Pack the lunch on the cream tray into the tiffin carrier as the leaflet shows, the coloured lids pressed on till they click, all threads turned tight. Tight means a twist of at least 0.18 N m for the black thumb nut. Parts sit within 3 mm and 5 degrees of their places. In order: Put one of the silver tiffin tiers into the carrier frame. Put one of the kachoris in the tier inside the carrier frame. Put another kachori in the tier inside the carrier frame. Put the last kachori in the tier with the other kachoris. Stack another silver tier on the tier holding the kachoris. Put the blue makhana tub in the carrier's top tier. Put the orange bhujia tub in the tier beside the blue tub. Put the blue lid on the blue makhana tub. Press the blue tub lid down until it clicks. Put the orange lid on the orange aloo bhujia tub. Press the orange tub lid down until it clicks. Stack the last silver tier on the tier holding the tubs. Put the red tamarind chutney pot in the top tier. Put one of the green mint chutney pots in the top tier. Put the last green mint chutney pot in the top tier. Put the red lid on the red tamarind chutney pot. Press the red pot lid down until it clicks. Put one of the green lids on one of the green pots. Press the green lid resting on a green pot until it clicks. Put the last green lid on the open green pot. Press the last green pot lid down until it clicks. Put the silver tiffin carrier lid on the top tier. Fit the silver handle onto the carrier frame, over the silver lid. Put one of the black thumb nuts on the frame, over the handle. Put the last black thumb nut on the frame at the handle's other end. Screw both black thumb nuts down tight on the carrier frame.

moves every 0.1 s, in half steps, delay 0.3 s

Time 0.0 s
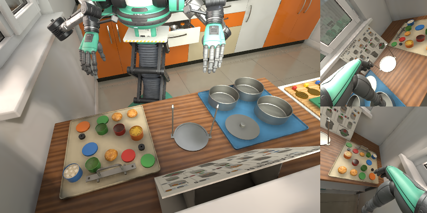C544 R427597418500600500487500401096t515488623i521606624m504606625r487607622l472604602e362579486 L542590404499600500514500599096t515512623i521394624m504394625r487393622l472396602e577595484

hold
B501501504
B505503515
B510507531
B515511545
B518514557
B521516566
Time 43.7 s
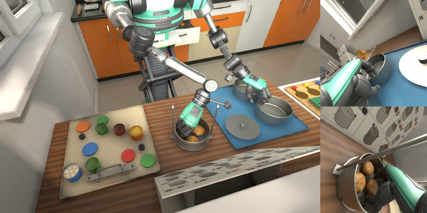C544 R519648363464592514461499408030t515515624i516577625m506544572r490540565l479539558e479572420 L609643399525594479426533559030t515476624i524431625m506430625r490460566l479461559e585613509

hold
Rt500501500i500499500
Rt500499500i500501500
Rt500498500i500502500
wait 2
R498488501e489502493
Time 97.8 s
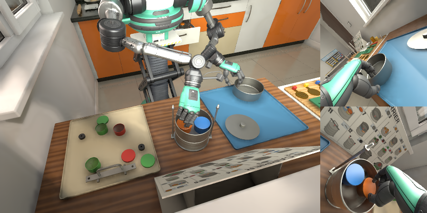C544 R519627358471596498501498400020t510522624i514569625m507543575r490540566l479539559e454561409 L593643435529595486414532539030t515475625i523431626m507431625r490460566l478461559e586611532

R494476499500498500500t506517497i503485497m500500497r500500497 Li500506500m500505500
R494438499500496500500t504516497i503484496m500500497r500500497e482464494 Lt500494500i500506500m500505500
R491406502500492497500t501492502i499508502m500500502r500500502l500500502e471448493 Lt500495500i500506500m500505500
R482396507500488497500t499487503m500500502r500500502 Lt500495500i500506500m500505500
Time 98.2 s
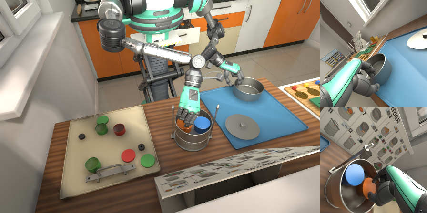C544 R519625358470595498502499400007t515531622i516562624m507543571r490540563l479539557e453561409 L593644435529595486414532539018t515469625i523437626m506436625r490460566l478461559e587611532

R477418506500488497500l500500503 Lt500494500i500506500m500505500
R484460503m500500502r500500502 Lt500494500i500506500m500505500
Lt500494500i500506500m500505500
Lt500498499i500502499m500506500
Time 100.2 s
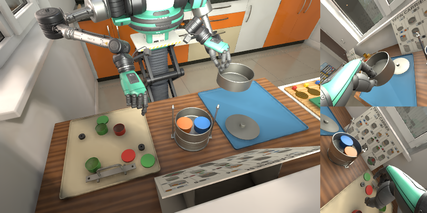C544 R470614364489599489559498419040t515509624i515584626m507543574r490540566l479539560e388554432 L559603414524595480426531560000t513458624i524449625m507444625r490460557l479460552e573614493

R435570509503480497500 L411464448497528500500
R447566507503484497500 L410478447497530500500
R458556506502486496500 L410496447500534500500
R470544504502490499500 L421524451500536500500
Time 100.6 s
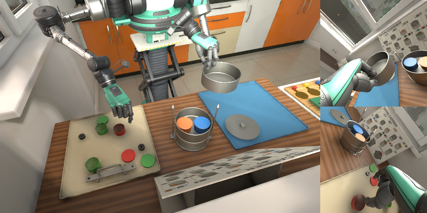C544 R454629366492599490572499430040t515509624i515584626m507543574r490540566l479539560e381555441 L540594403519595475438532572000t513458624i524449626m507445625r490458556l478459551e563610479

R481530502502492499500 L434552461498536501500
R491518502 L460570476500528503500
L482572491500518503500
L497560500498508501500
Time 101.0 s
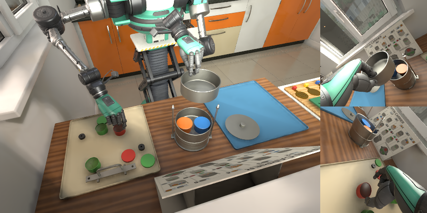C544 R447639367495599491577498436040t515509624i515584626m507543574r490540566l479539560e380556443 L523598392513595471458531585000t513458624i524449625m507444626r490458556l478459551e557609475

L501542502t513455470i493523488m497525483r499499499l500499500
L501524502
L500510500
hold
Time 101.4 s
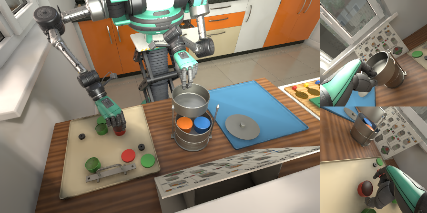C544 R447639367495599491577498437040t515509624i515584626m507543574r490540566l479539560e380556443 L521610391510595471465531588000t513458624i524449626m507445625r490458556l478459551e559613482

hold
hold
hold
hold
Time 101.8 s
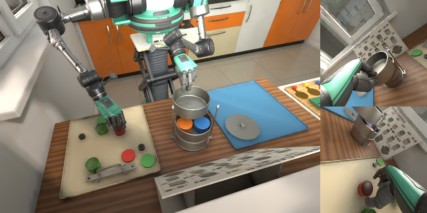C544 R447639367495599491577498437040t515509624i515584626m507543574r490540566l479539560e380556443 L521611391510595470465531588000t514458624i524448626m507445625r490457556l478458551e559613482

L501496502
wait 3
R500518503 L504506486500502500500
R501534504 L510512471503502500500e507490486
R500538503 L511514457
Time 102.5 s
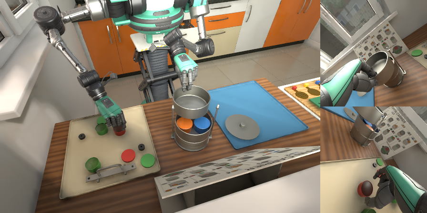C544 R447639367495599491577498437040t515509624i515584626m507543574r490540566l479539560e380556443 L521611391510595470465531588000t514458624i524448626m507445625r490457556l478458551e559613482

R500530500 L509510451503500500500t513455471i492524487m497526483
R500518500 L502506452
R501506502499500498500 L500504459
L499510477
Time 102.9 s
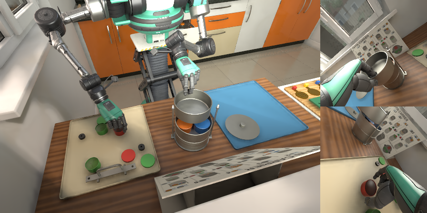C544 R447646367495599491577498436040t515509624i515585626m507543574r490540566l479539560e381558441 L523614384509596472465529589000t514458624i524448626m507445625r490457556l478458551e559611478

L501514492
L500510500
L501502502
hold
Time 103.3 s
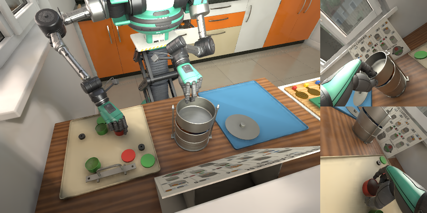C544 R447647367496599491577497437040t515509624i515584626m507543574r490540566l479539560e381558441 L523616377509596473465528589000t515459624i525448626m507446625r490457556l478458551e557609476

hold
L498494501500500500500
L496492501503500500500
L496498501t513454470i492525487m498525483
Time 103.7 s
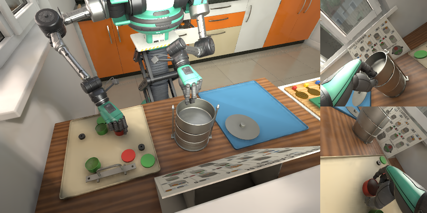C544 R447647368496599491577497437040t515509624i515584626m507543574r490540566l479539560e381558441 L523617377509596473465529589000t515459624i525448626m507446625r490457556l478458551e558609476

L497506500503500500500
hold
hold
hold
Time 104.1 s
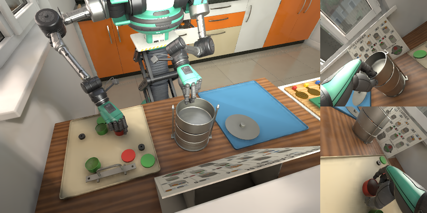C544 R447647368496599491577497437040t515509624i515585626m507543574r490540566l479539560e381558441 L522617377509596475466527590000t515459624i524448626m506446625r490457556l478458551e557609476

L498494501501500502500e505494493
L496490501503500503500e510488487
L496496501503498503500e510488487
L497506500504498502500e509492492
